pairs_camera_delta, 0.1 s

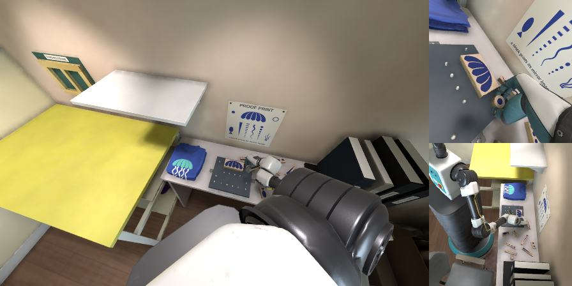R 209 147 873, -4 62 78, -28 -76 59, 21, tips 17 26 124, 24 63 125, 5 62 124, -10 43 56, -22 42 51. Base. Head -34 52. Camera 806, 0 -62 -79

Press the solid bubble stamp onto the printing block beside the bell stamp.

position x=+2 y=+6 z=+5 rotation rx=-0.6 ry=+0.8 rz=+0.1 grip=-14 thumb thumb_x=+1 thumb_y=+9 thumb_z=-2 index index_x=+0 index_y=-5 index_z=-1 middle middle_x=+1 middle_y=-3 middle_z=-2 ring ring_x=+0 ring_y=+0 ring_z=+0 little little_x=+1 little_y=-1 little_z=+1 | base forward=+0 left=+0 turn_left=+0.0 | head pan=+0.2 tilt=-0.1
